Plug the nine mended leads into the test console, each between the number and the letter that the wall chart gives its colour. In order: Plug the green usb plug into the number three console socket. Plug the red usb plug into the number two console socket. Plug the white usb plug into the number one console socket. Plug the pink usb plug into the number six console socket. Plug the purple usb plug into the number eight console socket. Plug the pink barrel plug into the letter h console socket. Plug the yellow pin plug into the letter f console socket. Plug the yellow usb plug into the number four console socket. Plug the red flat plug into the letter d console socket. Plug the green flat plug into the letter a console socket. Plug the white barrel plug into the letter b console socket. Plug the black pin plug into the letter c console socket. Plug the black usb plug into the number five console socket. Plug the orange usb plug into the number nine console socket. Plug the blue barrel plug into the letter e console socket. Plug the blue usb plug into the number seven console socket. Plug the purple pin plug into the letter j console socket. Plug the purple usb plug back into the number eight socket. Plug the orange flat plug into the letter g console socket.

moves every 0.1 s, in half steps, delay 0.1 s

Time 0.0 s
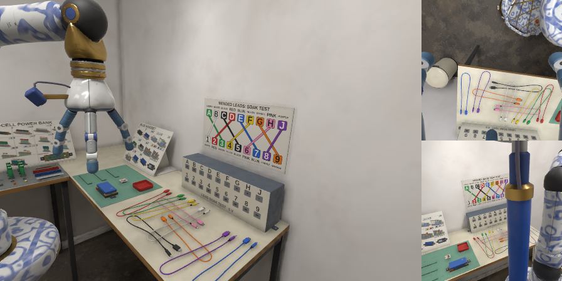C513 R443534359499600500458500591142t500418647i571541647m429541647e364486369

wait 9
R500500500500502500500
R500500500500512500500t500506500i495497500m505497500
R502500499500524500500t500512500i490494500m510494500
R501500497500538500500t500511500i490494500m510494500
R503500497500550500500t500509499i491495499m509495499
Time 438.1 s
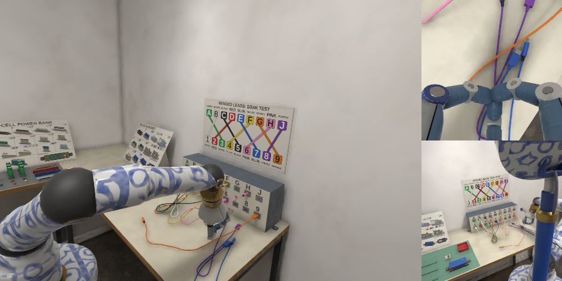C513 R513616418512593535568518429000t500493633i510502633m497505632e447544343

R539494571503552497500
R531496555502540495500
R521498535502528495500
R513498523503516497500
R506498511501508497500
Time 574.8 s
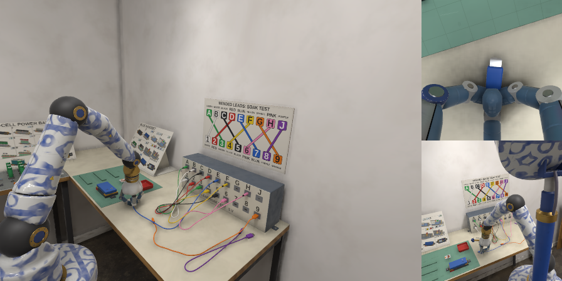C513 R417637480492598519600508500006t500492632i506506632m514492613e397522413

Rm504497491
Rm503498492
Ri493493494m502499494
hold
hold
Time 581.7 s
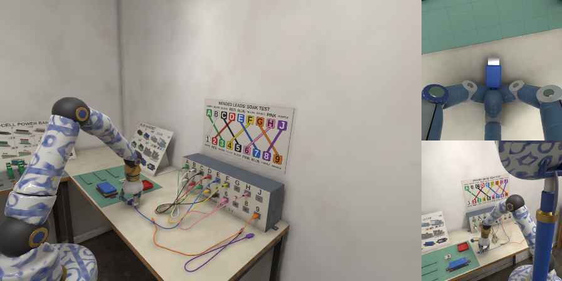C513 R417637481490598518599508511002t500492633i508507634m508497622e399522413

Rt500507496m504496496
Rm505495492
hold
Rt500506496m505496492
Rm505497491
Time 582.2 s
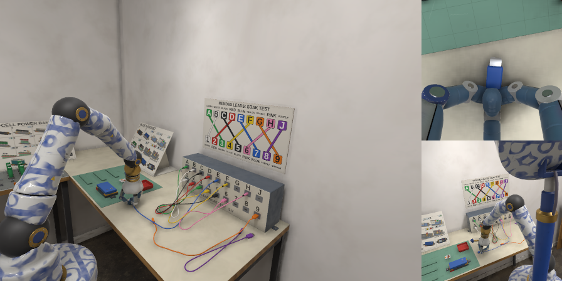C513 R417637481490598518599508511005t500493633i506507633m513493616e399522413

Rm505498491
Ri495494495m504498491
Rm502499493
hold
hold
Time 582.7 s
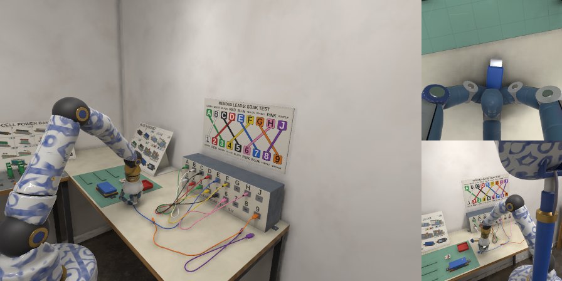C513 R417637481490598518599508511009t500493632i506507632m518490603e399522413

R502484499
R506464498500502500500
R528456490505514502500m500500495
R556462479508526504500
R582476467509534507500
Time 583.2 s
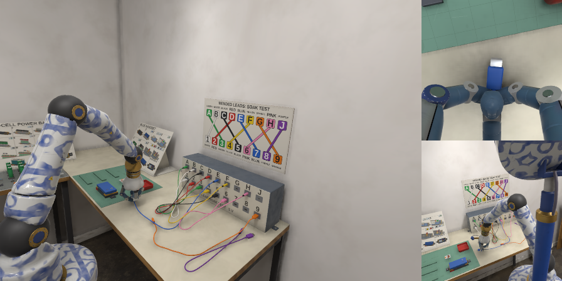C513 R421630480490597521600509504009t500493633i506507633m518490600e399519408

R593484463511540507500m499500496
R594474465513542506500
R589460465512540504500
R586450466511538502500
R584446467511536502500
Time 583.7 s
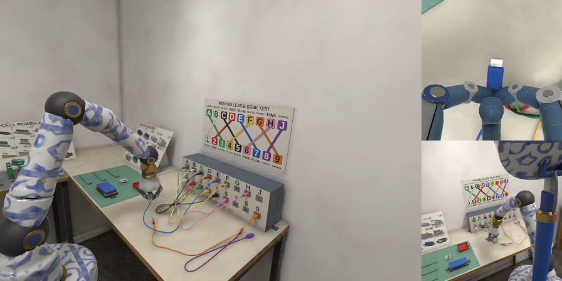C513 R445622471495594534594516470008t500493633i506507633m518490595e403517399

R584450469511538502500
R588460467513540500500
R592480466513542500500
R596496464515542499500
R598502466514542497500
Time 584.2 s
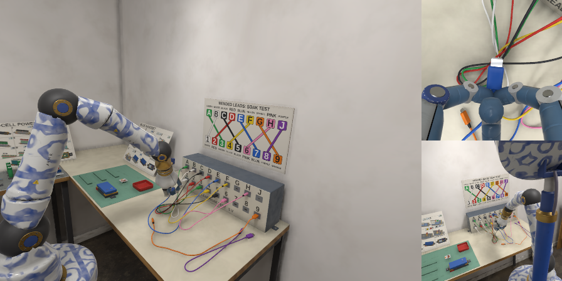C513 R469612462508589544577522440008t500493633i506507633m518490595e406516394

R597494468513540495500
R592476477511532494500
R589458482507524495500
R590454479507522495500
R593462476507522495500
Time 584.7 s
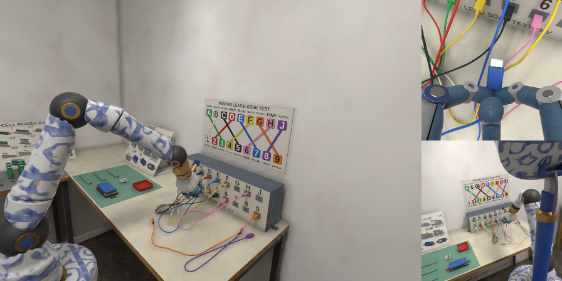C513 R495606455525584548557527422008t500493633i506507633m517490595e413518396

R594476478507522495500
R591494487505520496500
R578530509505514496500
R562564528503508497500
R549584535
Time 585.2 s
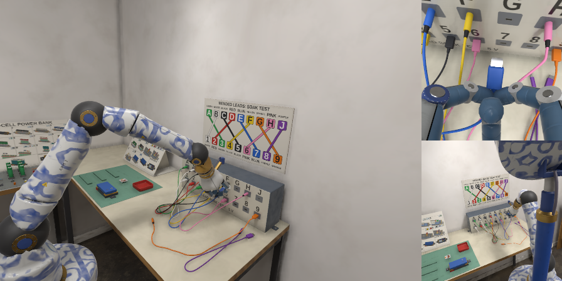C513 R518606453535581547544530415008t500493633i506507633m517490595e426527403

R539588530501502497500
R523576521
R511560513e525528516
R503540507
R502528506
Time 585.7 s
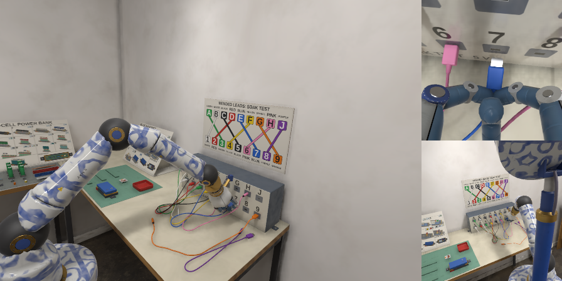C513 R526626459536581546543529415008t500493633i506507633m517490595e435536408

R501516502
R501510502
R500504500
hold
hold
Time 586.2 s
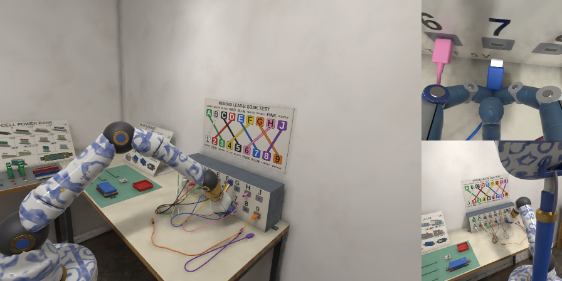C513 R526629460536581546543529415008t500493633i506507633m517490595e436537408

R505502507
R509506514
R509506512
R505500507
R504498505
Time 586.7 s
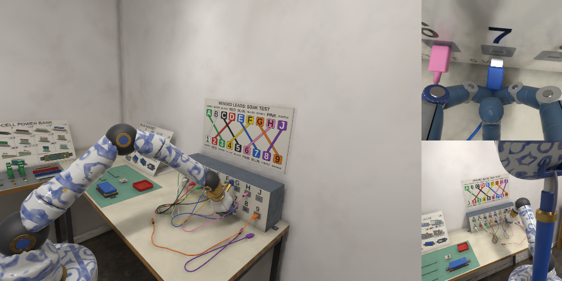C513 R528630462536581546543529415008t500493633i506507633m517490595e437539410

R505498507
R505496507
R504492505
R503492503
R501490502
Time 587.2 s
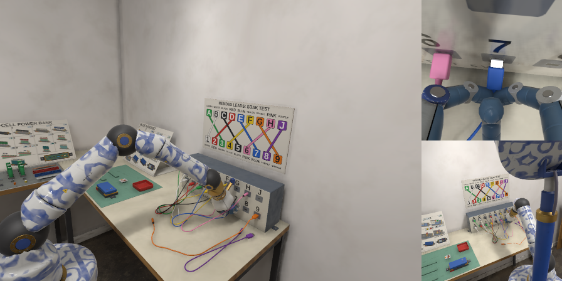C513 R529629463536581546543529415008t500493633i506507632m517490595e438540411

R501488502
R503486501
R504484500498500501500
R504484500
R505484502
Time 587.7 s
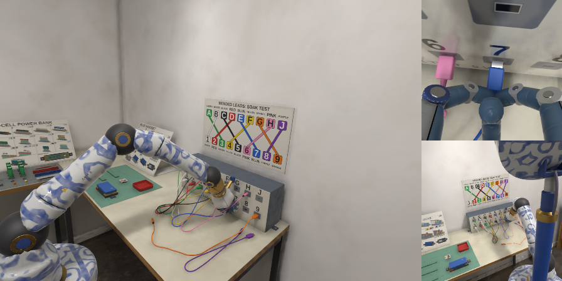C513 R528626463536582546543529415008t500493633i505508631m517490595e437539411

R505484502500500500500t500504497
R507486502
R507494502500502500500i497493497
R507496502500502500500
hold
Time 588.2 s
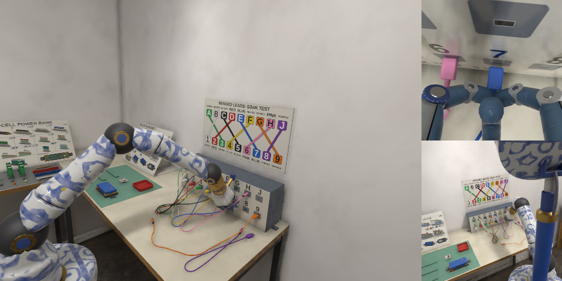C513 R528624462535582545543529414008t500493633i505508631m517490595e436539411

R506498504
hold
R510498505
R514496508
R517496511
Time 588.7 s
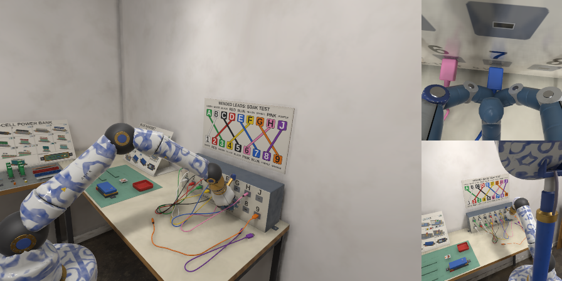C513 R529624463535582545543529414008t500493633i505508631m517490595e436539412

R518496513
R517498511
R517494511
hold
R516496509
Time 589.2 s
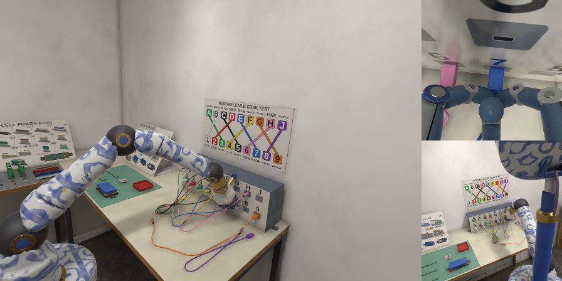C513 R529624464534582545543529415008t500494632i505508630m517490595e437541412

R512496504t500502499
R506498500
R504498499
hold
hold
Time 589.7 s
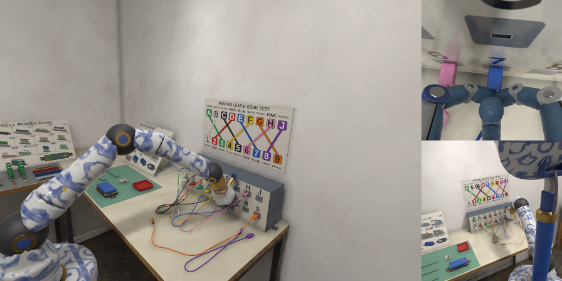C513 R529624463535582545543529414009t500493633i505507631m517490595e437540412

Rt500493500i508505505
Rt500494500i508504505
Rt500494500i510501505
Rt500494500i512499505
Rt500493501i512499505
Rt500493501i512499504
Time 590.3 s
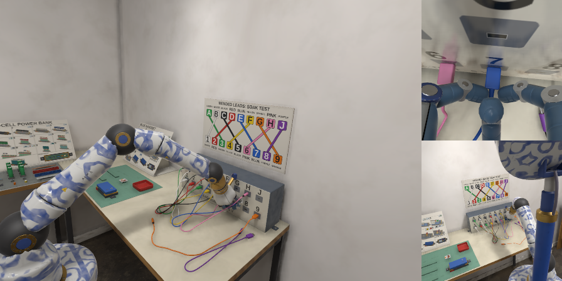C513 R530623463536582545543529414020t500486631i517510637m517490595e437540412

Rt500491503i507500503
Rt500489505i500502502
Rt500489505i496501501
Rt500497503i494500501
Rt500502502i495499501
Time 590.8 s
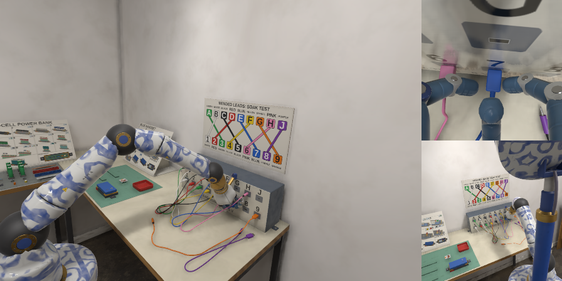C513 R530623464536582545543529414030t500473636i519511640m517490595e437540412

Ri496498501
R497498499t500511496i495497492m491505518
R487490488i496497490m474515535
R475478473i496497489
R466456459498498501500t500502499i497497492m478513519
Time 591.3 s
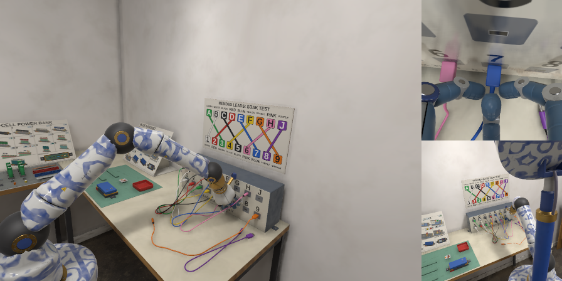C513 R527621461536582545543529414005t500484633i513508632m500500624e434536410

R465438451i500499499m487508509
R467422446495498504500i501501501
R475416439491498505500i501501503
R499428430485496510500
R527450424479494512500
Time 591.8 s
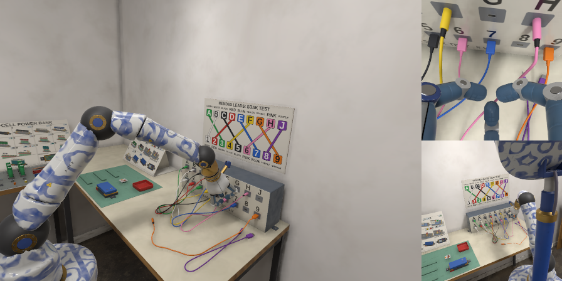C513 R521602446532585541544525414014t500485633i513507632m487507632e425526402

R552492427475494514500i500500501
R560530437475494514500
R545554462483496511500
R522558483491498505500
R507544495
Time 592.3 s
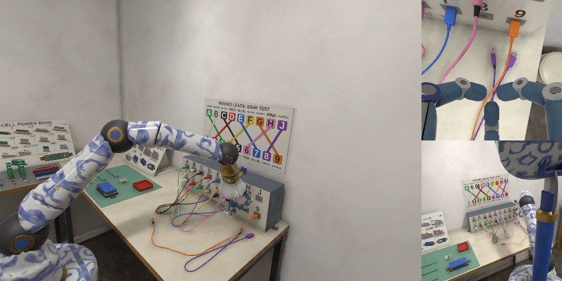C513 R531609432521594527546515412014t500485633i513507633m487507633e439537404

R504528499
R502514499499500498500
hold
hold
hold
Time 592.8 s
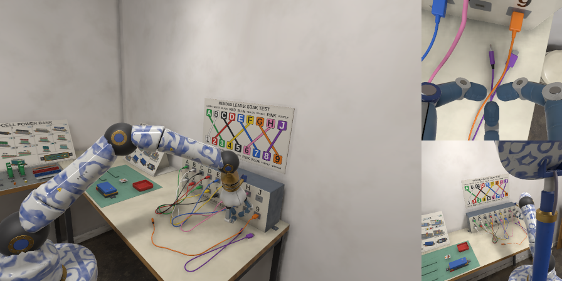C513 R532613432522594526546514412014t500485633i513507633m487507633e439537404

Rm507496501
Rm510494497
Rm512493490
Rm512493489
Rm511494488
Rm510494488
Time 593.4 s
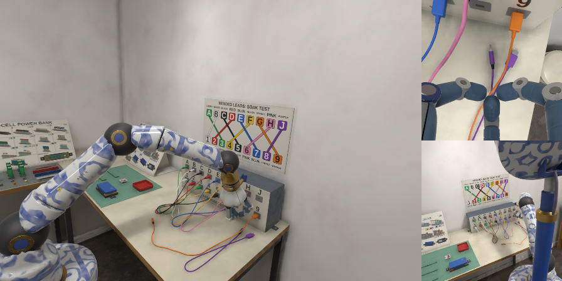C513 R532613432522594526546514412006t500485633i513507633m502499623e439537404

Rm509495487
Rm508495486
Rm507496486
Rm506496486
Rm505497489
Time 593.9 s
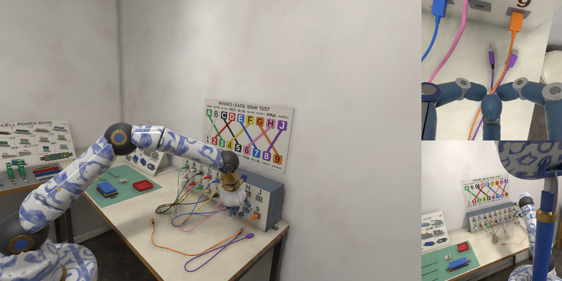C513 R532613432522594526546514412015t500485633i513507633m514491602e439537404

hold
R501502502
R508512516503502501500
R516526530504502500500
R511548524
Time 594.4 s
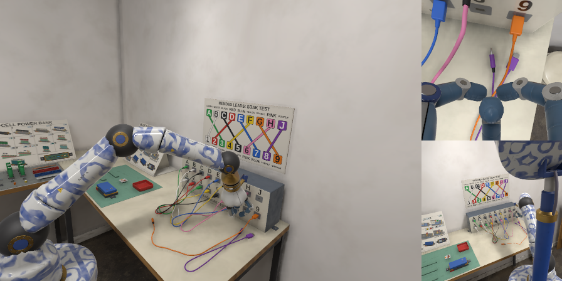C513 R533616435522594528545515412018t500485633i513507633m517490596e441540406

R503564509
R500572500
R500572500
R500552500
R502530499
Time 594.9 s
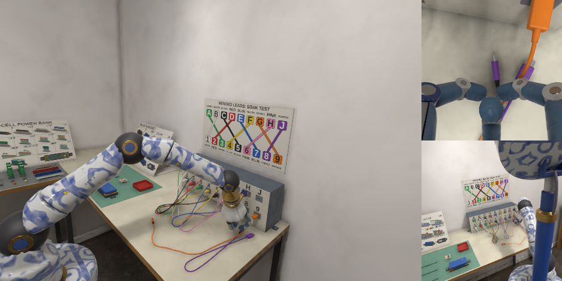C513 R534633437522593528545516412018t500485633i513507633m518490596e445546407

R507514497
R511508496
R509508497500502500500
R504510499
R503508501
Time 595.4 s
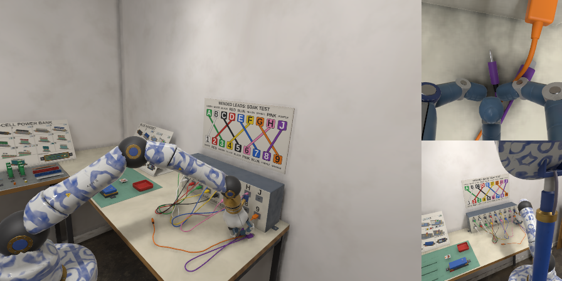C513 R536636436522593528545516412018t500485633i513507633m518490596e447548407

R501506504
R502502506
R501502504
R501506502
R500508500
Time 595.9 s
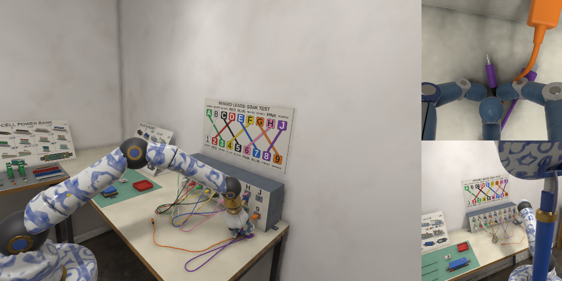C513 R536637437522593528545516412017t500485633i513507632m518490596e448549408

R500508500
hold
hold
R500502500
R500500500t500499501
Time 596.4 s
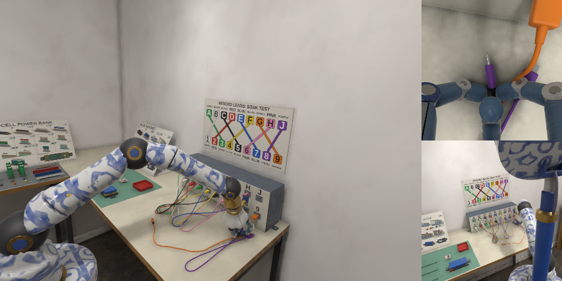C513 R536637437522593528545516412017t500485632i513507632m518490596e448549408

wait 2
Rt500503500i498499500m490506525
Rt500505500i496498500m482510537
Ri496498500
Rt500505501i495498500
Rt500505500i495497500
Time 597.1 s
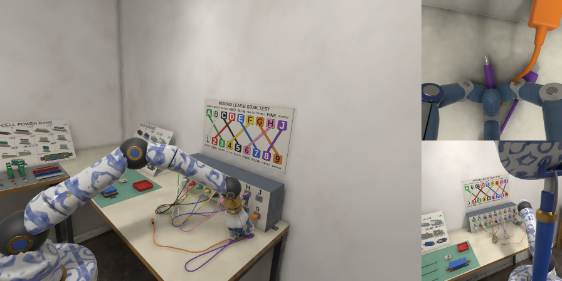C513 R536637437522593528545516412006t500488633i511506633m508495623e448549408

Rt500506499i495497499
Rt500507498i494496498
R503506501t500507498i493495498m492504508
R503506501500500500500t500507498
Rt500505496i494495495m494502506
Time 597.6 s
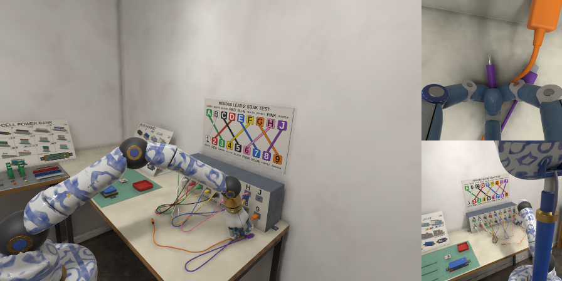C513 R537636437523593528545516412003t500491635i509507635m508497625e448549408

Rt500509493i489492491m499499503
Rt500513490i485489486m503497499
Ri484489485m503497498
Rt500511492i487491489m502497500
Rt500508495i489490490m505496492
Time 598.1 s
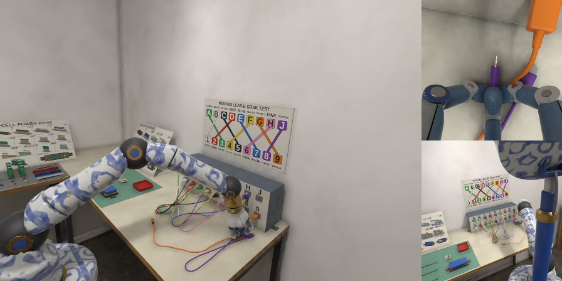C513 R537637437523593528545516412003t500493634i506507634m511495622e448549408

Ri492492493m505496492
Rm505496492
Rm504497492
Rm503498493
Rm502499494
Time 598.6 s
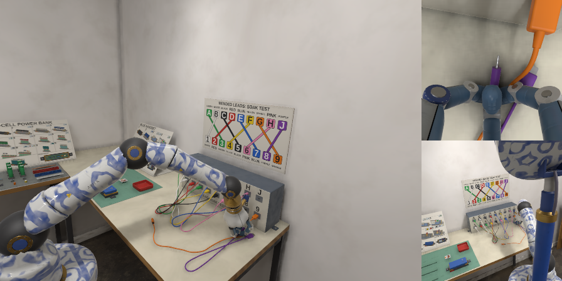C513 R537637437523593528545516412008t500493634i506507634m518490612e448549408

Rt500508494i494494495m501499495
hold
hold
hold
R499498498
R499488498
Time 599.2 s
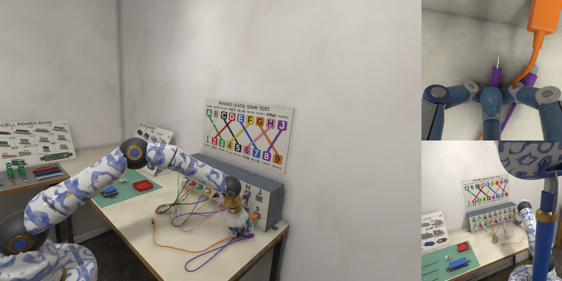C513 R537637437523593528545516412010t500493634i506507633m519489606e448549408

R499474498
R497462497m500500496
R496458495
R496464495
R497478499m500500496
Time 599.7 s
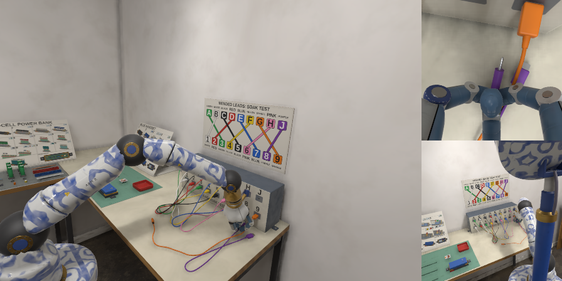C513 R536629436523593528545516412009t500494633i506508633m519489603e445545407

hold
Rm500501496
hold
hold
R502484499
R504464500502498499500
